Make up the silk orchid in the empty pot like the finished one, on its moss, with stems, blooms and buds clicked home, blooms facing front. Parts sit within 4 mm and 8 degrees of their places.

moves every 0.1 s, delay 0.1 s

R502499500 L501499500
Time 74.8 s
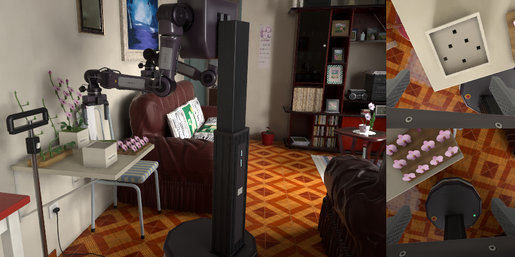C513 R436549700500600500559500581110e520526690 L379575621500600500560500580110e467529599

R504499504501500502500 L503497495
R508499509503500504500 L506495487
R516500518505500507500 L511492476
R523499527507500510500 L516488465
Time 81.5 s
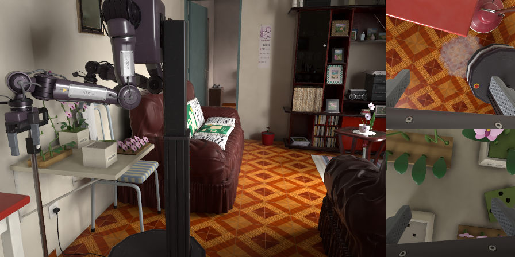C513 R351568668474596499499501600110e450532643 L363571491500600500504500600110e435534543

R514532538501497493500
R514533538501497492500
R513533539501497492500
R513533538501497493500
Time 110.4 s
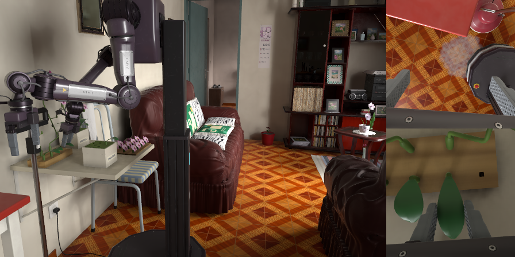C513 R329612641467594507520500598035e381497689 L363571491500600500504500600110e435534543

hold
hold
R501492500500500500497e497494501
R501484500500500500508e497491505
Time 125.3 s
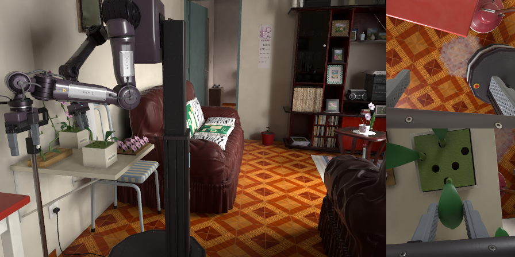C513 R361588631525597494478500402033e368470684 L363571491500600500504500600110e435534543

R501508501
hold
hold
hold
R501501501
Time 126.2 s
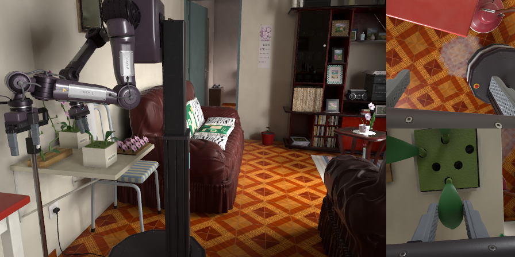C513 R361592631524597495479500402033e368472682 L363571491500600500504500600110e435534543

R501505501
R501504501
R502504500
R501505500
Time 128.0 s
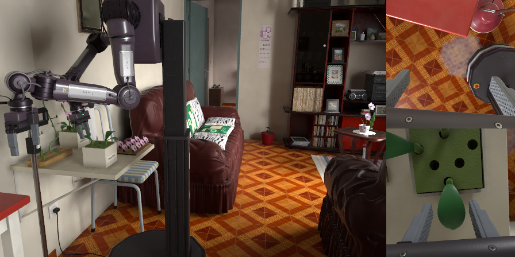C513 R361599631523597496479501402049e369478682 L363571491500600500504500600110e435534543

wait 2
R500492500
R497484501
R495479501
R492478499500500501500
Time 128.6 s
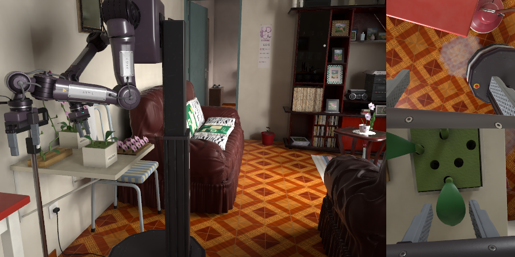C513 R360594632523597496479501402049e369475683 L363571491500600500504500600110e435534543

R481480491501500506500
R471486484502500510500
R464494477503500513500
R460501474503500516500
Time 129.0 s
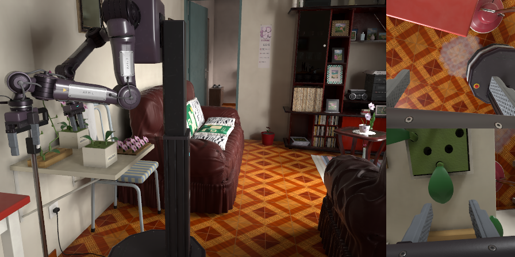C513 R349587627513599498479500402049e366471678 L363571491500600500504500600110e435534543

R460507474503500517500
R462511476503500516500
R468518480503500513500
R475523486502500509500
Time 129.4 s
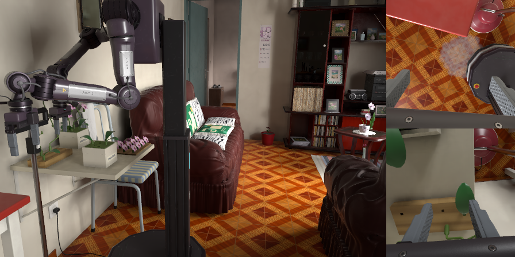C513 R332591615489599502479500402049e364476665 L363571491500600500504500600110e435534543

R486522494501500505500e505523484
R495516500
R500509502
hold
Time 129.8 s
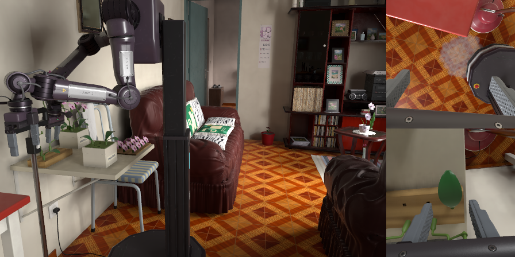C513 R326599612483599504479501402049e365483660 L363571491500600500504500600110e435534543

hold
hold
R499508502
R497517503499500500500
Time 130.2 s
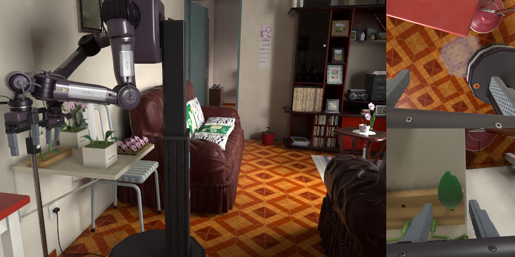C513 R326600612483598504479500402049e366484659 L363571491500600500504500600110e435534543

R497520503
R497518502
R498516501e507516491
R499512501500499501500e507515495
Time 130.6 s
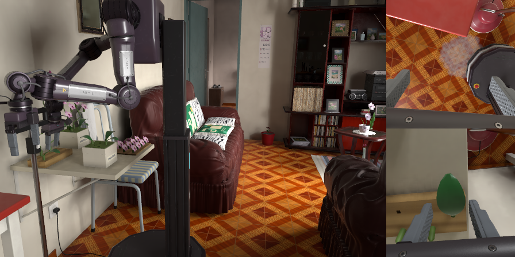C513 R324609613483599503479500402049e368490655 L363571491500600500504500600110e435534543

R501507501
hold
hold
R501499501500501500497
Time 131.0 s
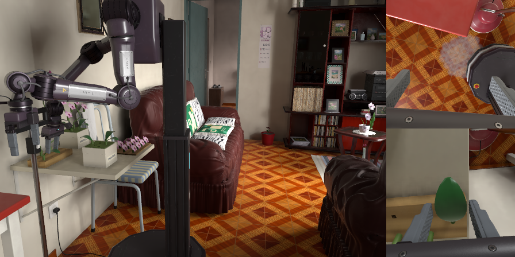C513 R324612613483598503480500402049e369492655 L363571491500600500504500600110e435534543

R501499501500501500496
hold
R501499501500500500497
hold
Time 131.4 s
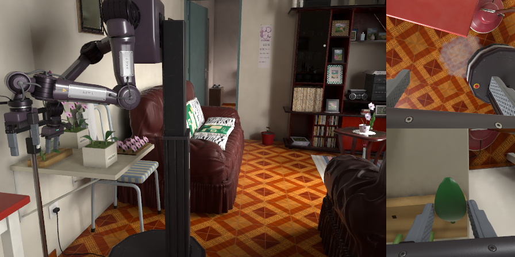C513 R324612613483598504479500402043e369492655 L363571491500600500504500600110e435534543

R501499501499500500497
hold
R501499501500499500497
hold
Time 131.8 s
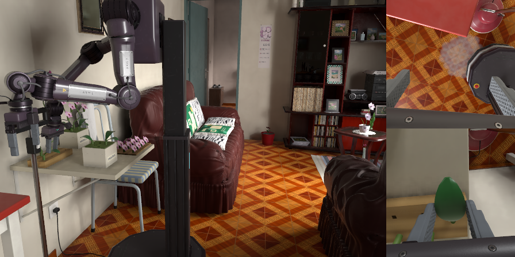C513 R324612613483599503480499402039e369492655 L363571491500600500504500600110e435534543

R501499500500500501497
hold
R502499501500500500497
hold
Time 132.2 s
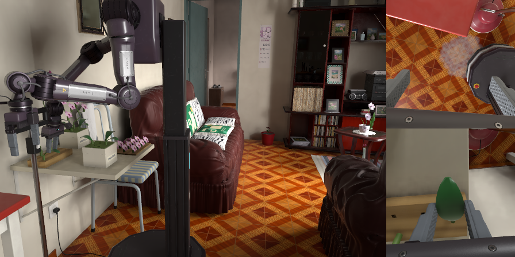C513 R324612613483598503480500402035e369492655 L363571491500600500504500600110e435534543

hold
R501499501500500500497
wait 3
R501492501
R501485501
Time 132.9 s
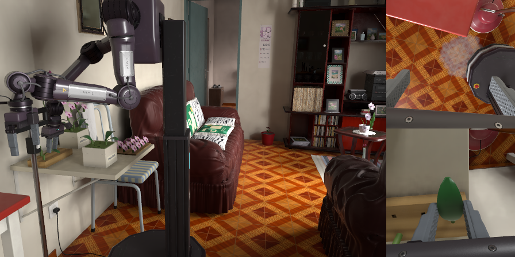C513 R324611613483598503480500402033e369492656 L363571491500600500504500600110e435534543

R501480501
R503477502500502500500
R511469503500510500500
R520462504500519499500
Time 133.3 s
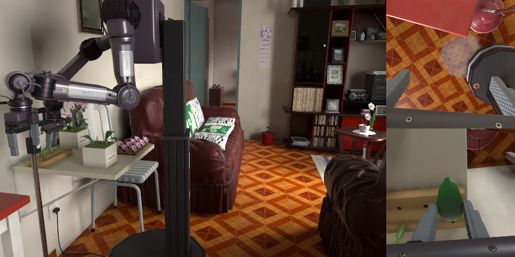C513 R324602613483598504476500403033e367486662 L363571491500600500504500600110e435534543

R528461504500526499500
R533465504501529499500e500492515
R536471503501530499500e500496508
R536475501501531499500e500498504
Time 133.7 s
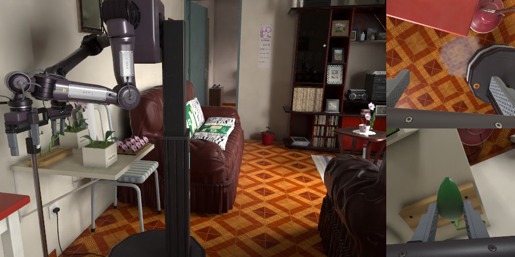C513 R337586615486599510441500419033e366482670 L363571491500600500504500600110e435534543

R538479498500531499500e497492497
R539482496500530499500e494485491
R542487494500530499500e493483486
R543492492500531498500e494486483
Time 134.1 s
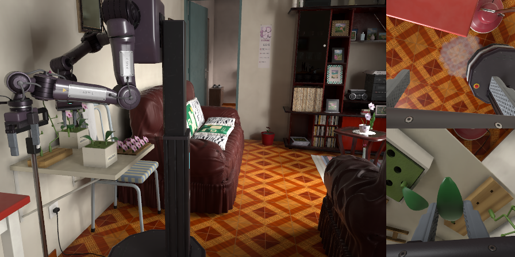C513 R353577613493599515411501454033e364476668 L363571491500600500504500600110e435534543

R544499488500531498500e495490478
R544507486500530499500e496494475
R539518486500528499500e500509479
R530527487500525499500
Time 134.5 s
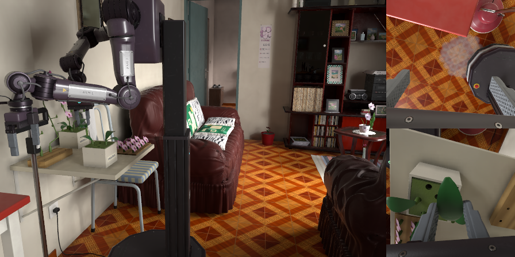C513 R372578607502599516400502498033e363475658 L363572491500600500504500600110e435534543

R518527493500516499500
R507520498499507499500
R501510501
R500503501500501500500
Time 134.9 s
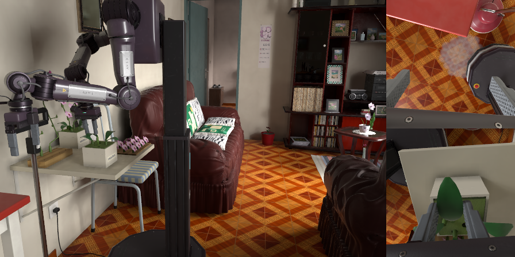C513 R378589604507599515402504519033e365482656 L363571491500600500504500600110e435534543

R501500501
hold
hold
hold
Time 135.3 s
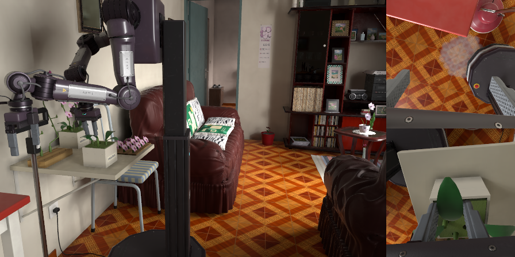C513 R378589604507599515402504519033e365483656 L363571491500600500504500600110e435534543

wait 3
R501500501
R500502501500499501500
R500505502
R501505501
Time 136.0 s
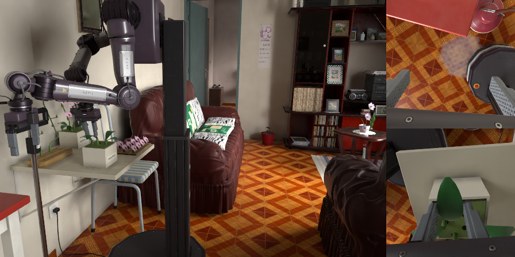C513 R378590605506599515402503519033e365483656 L363571491500600500504500600110e435534543

R501504501
R501504501
R501505501
R501505501
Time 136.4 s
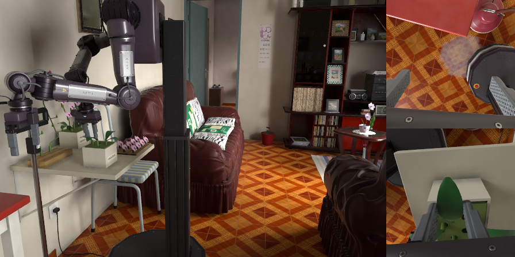C513 R378592605506599515402503519033e366484655 L363571491500600500504500600110e435534543

R501504501
R502504501
R502505501
R501505501
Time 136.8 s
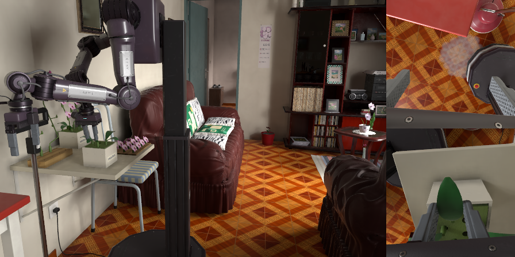C513 R378595605506599515402503519033e366486655 L363571491500600500504500600110e435534543

R500504501
R501504501
R501503501
hold
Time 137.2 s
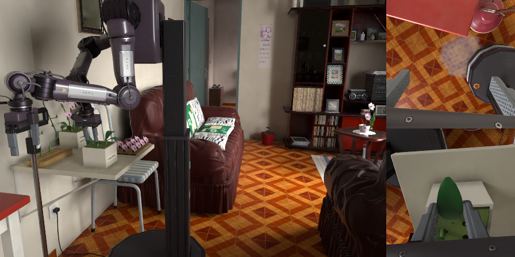C513 R378596604506599515402503519033e367487655 L363571491500600500504500600110e435534543

R502502502
hold
hold
R501499501
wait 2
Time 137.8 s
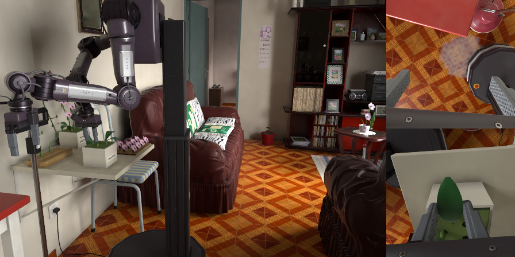C513 R378596604506599515402503519033e367487654 L363571491500600500504500600110e435534543

R501500501
R501500501500500500516
hold
hold
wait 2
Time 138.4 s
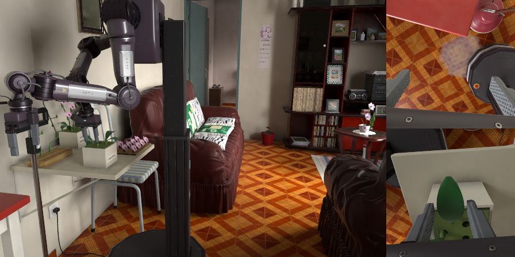C513 R378596604506599515402503518049e367487654 L363571491500600500504500600110e435534543

hold
hold
hold
R501492501
R500484500499500501500
